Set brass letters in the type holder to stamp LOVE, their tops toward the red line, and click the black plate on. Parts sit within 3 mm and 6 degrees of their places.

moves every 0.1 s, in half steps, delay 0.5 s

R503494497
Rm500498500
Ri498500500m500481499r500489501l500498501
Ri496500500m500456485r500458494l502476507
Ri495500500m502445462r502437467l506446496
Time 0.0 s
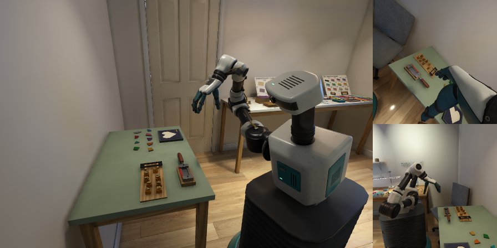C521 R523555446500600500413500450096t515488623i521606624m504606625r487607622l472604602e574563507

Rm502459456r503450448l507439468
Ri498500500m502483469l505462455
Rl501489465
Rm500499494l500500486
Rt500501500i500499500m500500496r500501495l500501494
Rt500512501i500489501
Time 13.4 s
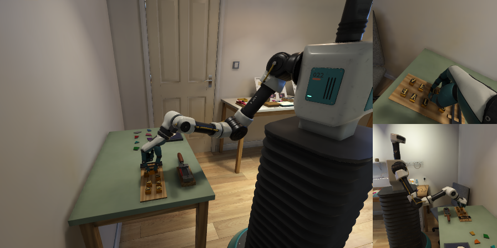C521 R466606405503596471403496477004t515533624i516560625m506544566r490541559l478541554e563581456

R541496514500498497500i502487495
R517498504
hold
hold
hold
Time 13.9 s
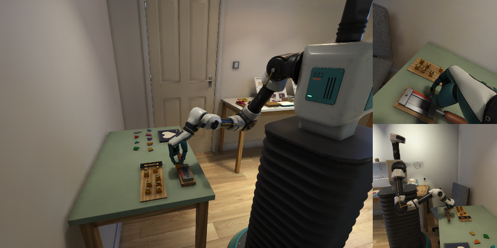C521 R492605415503596471403496477004t515534624i516560625m506545563r490543556l478542551e581577481

hold
hold
R497498497
hold
hold
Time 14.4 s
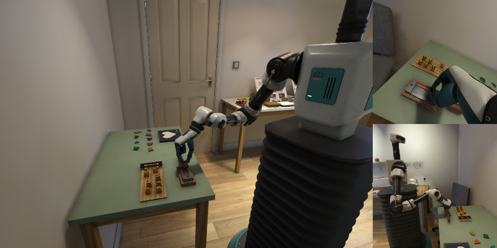C521 R495605417504596471403497476004t515534624i516559625m506545563r490543556l478542551e582575484

R501500498
hold
R501498498
R501500498500502500500
R503504497500506500500
R503508497t502514496
R503510497
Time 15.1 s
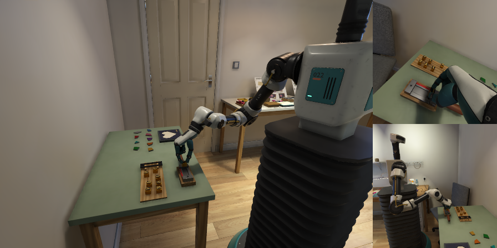C521 R495606417504596471403497476004t515534624i516559625m506545563r490543556l478542551e581575483

R501510498
R501510498
R501508498
R500508497
R500506497
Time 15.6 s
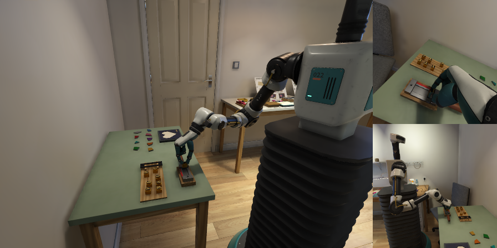C521 R495607417503596471402497479004t515534624i516559625m506545563r490543556l478542551e583577481

R500504497
R501504498t502510497i501491497
R501504498t502506498i501495499
R501504498m500499501r500500501
R501506498t501506498l501499501
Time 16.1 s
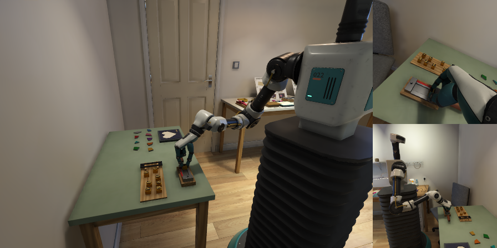C521 R495610417504596471402497478004t515534624i516559625m506545563r490543556l478542551e584578480

R500504500i501493498m500499502
R500502500
hold
R502500501
R500500503
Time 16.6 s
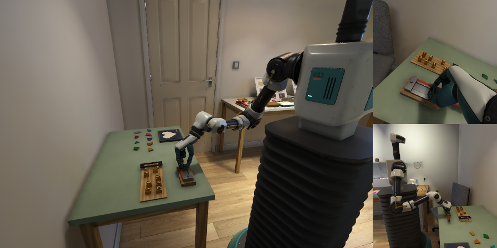C521 R495612417504596471402497478004t516534624i516561626m507545564r490543557l478542551e585578479

Rr500500501
Rt500508498i501491497m500500499r499500500
Rt499509498i501490497m500501499r500500499
Rt500511497i502489496m500501498l500501499
Rt500509497i501491497m500500499
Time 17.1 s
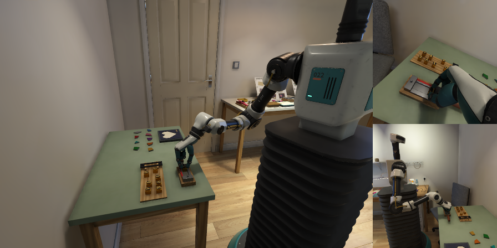C521 R495612417503596471402497478004t517533624i516560625m507544565r490543557l478541552e585578480

R501498498503500500500t500503499i500497499m500499500l501500500
Rt500499500i500501500m500499501r500500501l500499501
R500498497504502501500t500498500i500502500
R501496498i500501500
R501488498
R498480499
R484474497
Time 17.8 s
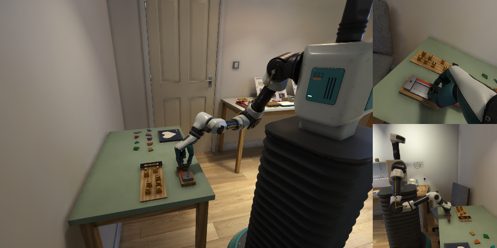C521 R495612417504596471402497478005t517533624i516561625m507544564r490542557l479541552e585578479

R466474497500502500500t499500500m500499503r500499502l501499502
R432484497499506502500m500498504r500499505l501498503
R405496498497510500500m500500506r500499504l501499505
R388504497497512500500m500500505r500500504
R389504498500512500500t499500500i499501500l500500503
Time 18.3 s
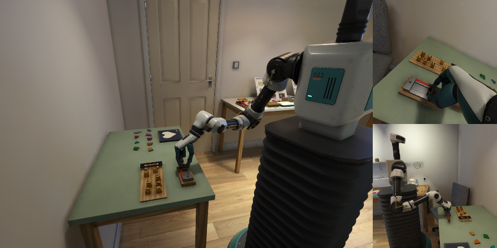C521 R493609417503596473402497479007t517531624i516562625m507544564r490542558l478541552e584578479

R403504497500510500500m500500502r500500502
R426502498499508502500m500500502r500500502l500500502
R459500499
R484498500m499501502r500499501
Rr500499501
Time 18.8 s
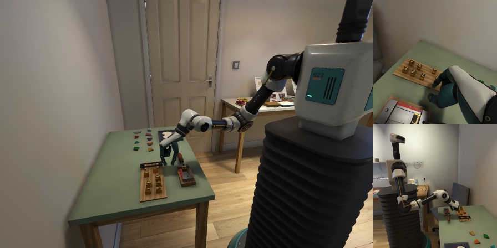C521 R472609417501596471401497487006t516531624i516562625m507543571r490541563l479539558e568579468

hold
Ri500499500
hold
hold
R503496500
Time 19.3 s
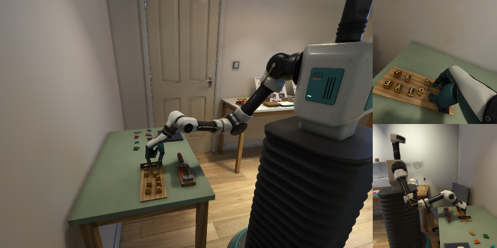C521 R462610417500595470401496490007t515531624i515563625m506543574r490540566l479539560e561579462

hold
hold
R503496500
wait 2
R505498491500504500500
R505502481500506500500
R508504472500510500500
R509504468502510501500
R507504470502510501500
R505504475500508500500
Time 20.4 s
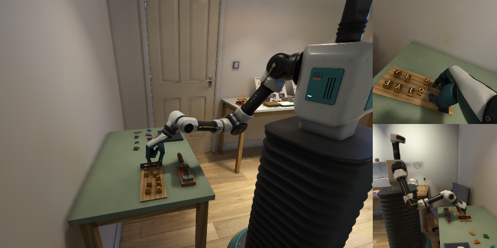C521 R462610417499596470400496491007t515531624i515563626m506544574r490540566l479539560e561579461

R504512485500506500500
R504518493
R504518498
R503512500
hold
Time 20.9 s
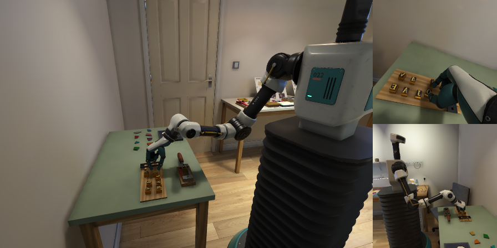C521 R463612410497596471400496499007t515531624i515563625m506544574r490540566l479539560e564582452

hold
hold
R500500500t500504499i500495499
R500502500t500507498i501492498m500500498r500500498l500500498
R501502498m500500497r500500497
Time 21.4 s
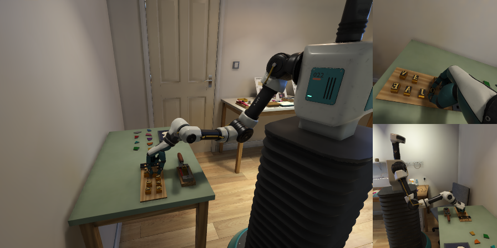C521 R463615410496596471400496500007t515531624i515563626m506544574r490540566l479539560e565583450

R501502498t500507498m500500497l501500497
Rm500500497r500500497
R501500498m500500497l500501498
R501486498501500498500r500501498
R503470500
R508452499500498500500
R524446499500496500500t501508498i501493498m500500498r499501498l500500498
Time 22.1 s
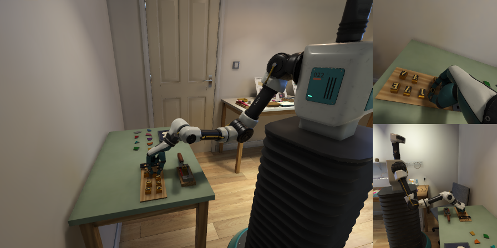C521 R463616410496596471400496500005t515532624i516560625m506544571r490540563l479539557e565583450

R560458503500488500500m500500497r499501497
R593474508500480500500t501509498i501492498l501501498
R616488511500476500500t502510498i502490497m500500497r500501497l501501498
R620492510500474500500t502511497i502489496
R609496508498476499500t502513496i502487495m500501498l500501498
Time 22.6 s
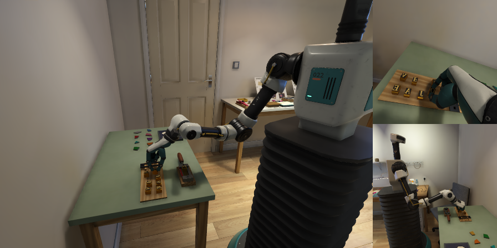C521 R465609410497596471400497499004t515533624i516560625m506544568r490541561l478540555e564583452

R586498504498480499500m500501498
R551498501t501514496i502487496
R523498498r500501499
hold
hold
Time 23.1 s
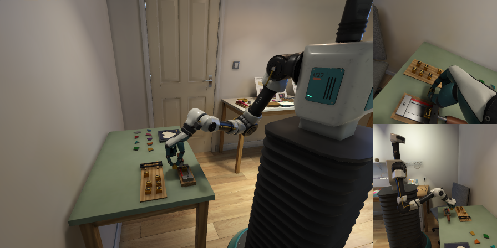C521 R490606412502596471402496481003t515534624i516560625m506544564r490543557l479542552e580582471

hold
hold
hold
R498498499
hold
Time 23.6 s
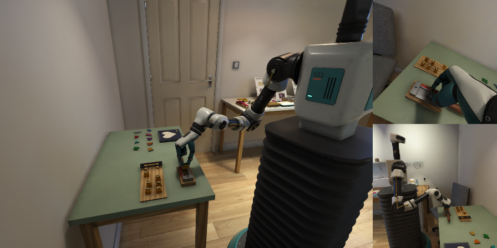C521 R496606413504596471403497476003t515534624i516560625m506545563r490543556l478542551e584580476

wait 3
R501502498500502500500
R501506498500504500500
R503510497
R503510497
R501512498
R501510498
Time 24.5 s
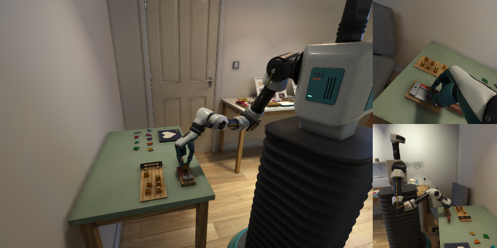C521 R496606413504596471403497476003t515534624i516560625m506545563r490543556l478542551e583580476

R501508498
R501506498
R501506498
R501504498t502511496i502488496
R501504498t502506498i501493498
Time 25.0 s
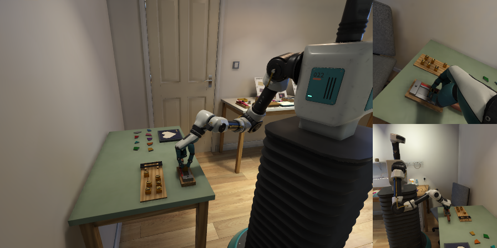C521 R496609413504596471403497478003t515534624i516560625m506545563r490543556l478542551e585581474

R500504497t501505498i500494498m500500501r500500501
R500506497r500499501l500499501
R501504498m500499502
R500502500r500499501
R500500503
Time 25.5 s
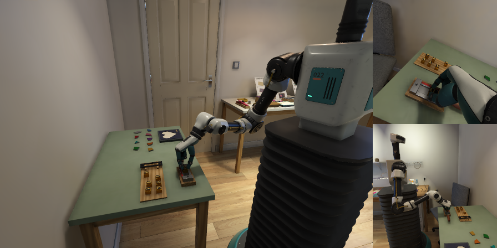C521 R496611413503596471403497478004t516534624i516560625m506545563r490543556l478542551e586582473

hold
R500500503
Rt501507498l501500501
Rt500508498i501492498l501500500
Rt500510497i501491497m500501499r500501499
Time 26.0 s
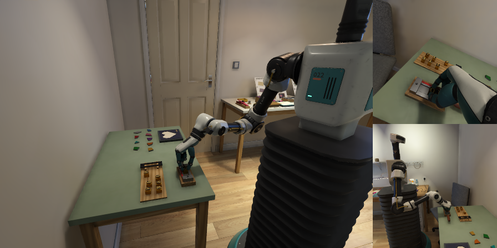C521 R496612413503596471403497478004t516533624i516560625m506544565r490542557l478541552e587582473

Rt500511497i502489496l500501499
Rt500512497i502488496m500501499
Rt500506498i501494498
R501498498503500500500t500500499i499500500m500499501r500499501l500499501
R501498498504500501500t500498500i500502500
R500496497t500499500i500501500
R500492497
R500484497
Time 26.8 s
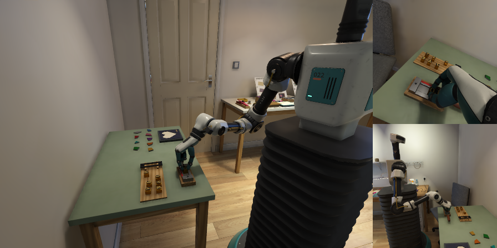C521 R496612413503596471403497478004t516534624i516560625m506545563r490543557l478542551e586581474

R495476493500502500500
R484472484m500500501
R463478466500502500500t499500500i499501500m500501504r500498503l501499503
R436488446500504500500m500500504r500497504l501499504
R414496428500506500500t499499500i500501500r500499506l500499503
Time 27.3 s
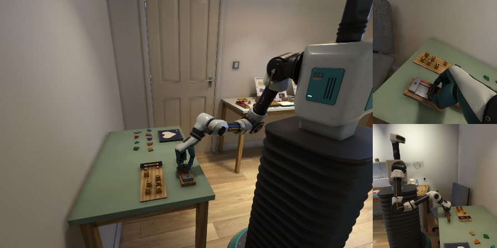C521 R496612414503596472403497478006t516532624i516562625m506544565r490542558l478541552e586582473

R405502420500508500500t499499501m500500502l500500502
R404504419500506500500m500500502r500501503l500500502
R404504422499506502500m500500502r500500502
R413504429499506502500m500500502l500500502
R433504443499506502500m500500502
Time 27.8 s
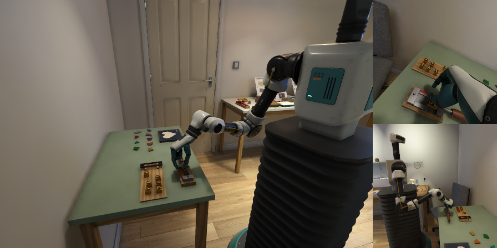C521 R487608407502596472402497480007t516532624i515563625m506544568r490539561l479540555e577586456

R459502465m500500502r500500501
R482498485m500500502l501499501
Rm500500502
hold
hold
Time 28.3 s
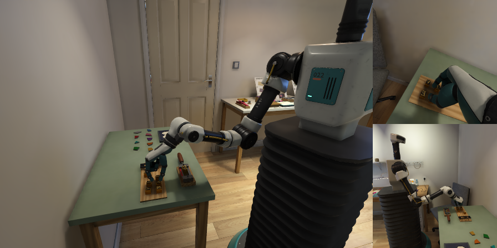C521 R464609388502596471401497485008t515531625i516563625m507544571r490540565l478540558e561582430

hold
hold
R503498500
R504498501
hold
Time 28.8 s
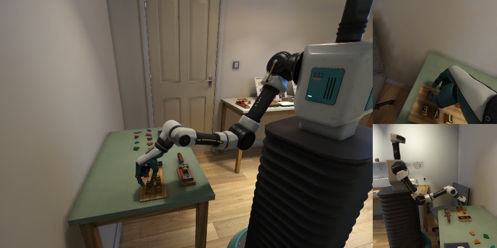C521 R460610385501596471401497486008t515531625i516563625m507544574r490540566l479539560e559581428

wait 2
R501504498
R501510498500502500500
R503518500
R503520500
R503518500
R501510498
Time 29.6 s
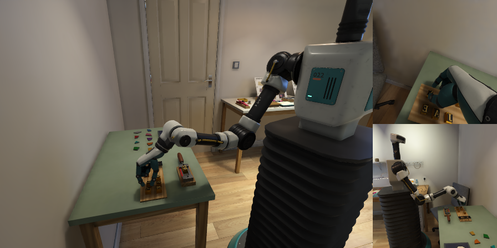C521 R461610385501596471401497486008t515531625i516563625m507544574r490540566l479539560e559581428

R503504500
hold
hold
Rt500500499
hold
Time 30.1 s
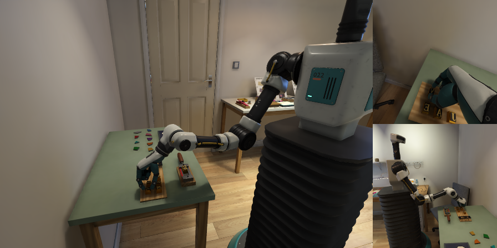C521 R461615385501596471401497487008t515531625i516563625m507544574r490540566l479539560e560582428

R501498498t500506498i500496499r500500499
R501500498t501509498i501493498m500500498r500500498l500501498
R501500498m500500497r500500497l500500497
R501500498m500500497r500500497
R501502498500502500500t500506499m500500497r500500497l500500498
Rr500501498
R503494500m500500498l500501499
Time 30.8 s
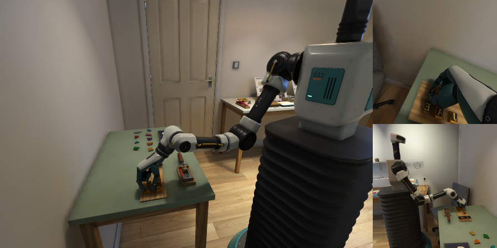C521 R461616385501596471401497487006t515532624i516562625m507544573r490540565l479539559e560582428

R503478500
R504462501
R510446503t501507498i501494498r499501499l500500499
R533450517502496501500m500500498r499501498l500501498
R563464537500494500500t501508498i501493498m500500497r500500497
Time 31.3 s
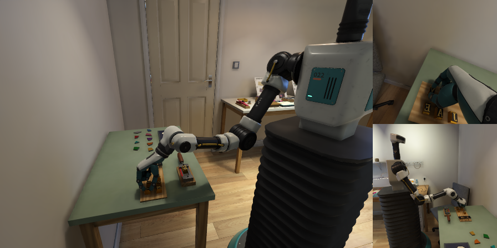C521 R460615385500596471401497488004t515533624i516561625m507544569r491540562l479540556e560582427

R589482556500492500500t501509497i501492498r500501497l501501498
R604492566500490500500t501511497i501490497m500500497l500501498
R608496570500490500500t501512496i501489496r500501498l500501498
R609498569500490500500t501512496i501488496m500501498r500501498
R597498561500490500500i502488496
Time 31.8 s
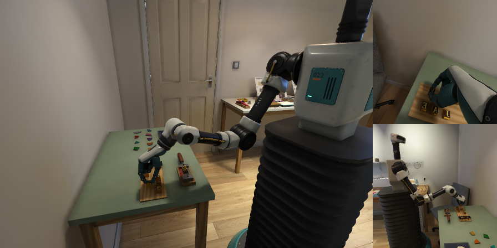C521 R466606388501596471401496486004t515534624i516561625m507544567r490541560l478541554e563583432

R578498547500492497500
R551496530500494497500
R527498512
hold
hold
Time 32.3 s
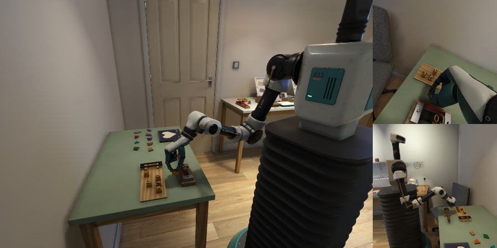C521 R491606405502596471402496479003t515535624i516561625m507545563r490543556l478542551e581586459

hold
hold
hold
R500496500
R498496499
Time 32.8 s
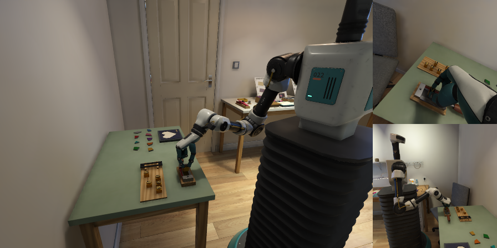C521 R497606409504596471403497476003t515535624i516561625m507545563r490543556l478542551e585584468

hold
hold
hold
R501500498500502500500
R503504500500504500500
R504510498500506500500
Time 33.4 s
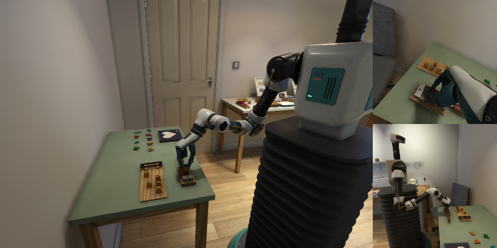C521 R497606409504596471403497476003t515535624i516561625m507545563r490543556l478542551e585584469

R504510498
R501510498
R501510498
R501510498
R501508498
R501506498
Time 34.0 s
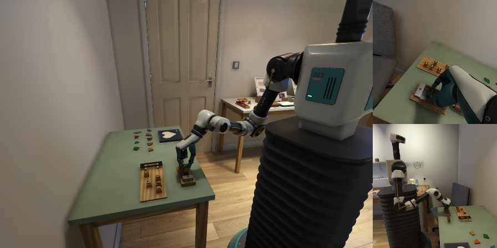C521 R497607409503596471402497479003t515535624i516561625m507545563r490543556l478542551e587585467

R501504498
R501504498t501510497i501490497m500500499
R500504500t501506499i501495499
R500506500t501505499i501496499m499500500
R501506498m500500502r500500501
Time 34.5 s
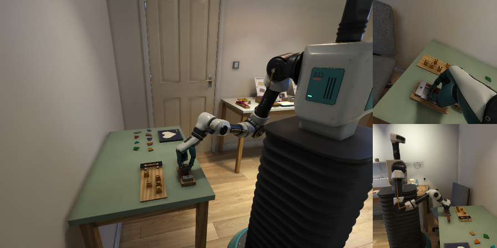C521 R497610409503596471402497479003t515535624i516561625m507545563r490543556l478542551e588585466

R501504498i500495499l501499501
hold
R500500500
R499500502t501507498i501492498
Rt501508497i502491497m500500499l500500499
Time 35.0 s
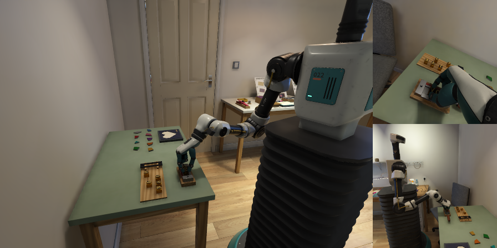C521 R497612409503596471402497479004t515534624i516562625m506545563r490543556l478542551e589585466

Rt501510497i502490497r500500499l500501499
Rt501512496i502489496
Rt500513496i501488496
hold
R501500498t500511497i501490497
R501500498502500501500t500504499i501496499
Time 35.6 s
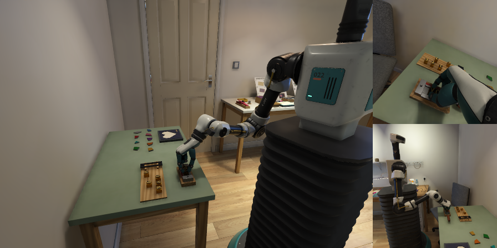C521 R497612409503596471402497479004t516534624i516561625m507545564r490543557l478541552e588585467

R501498498504500501500t500499500i500501500
hold
R501496498
R501490498
R500480497
R489474488500498500500
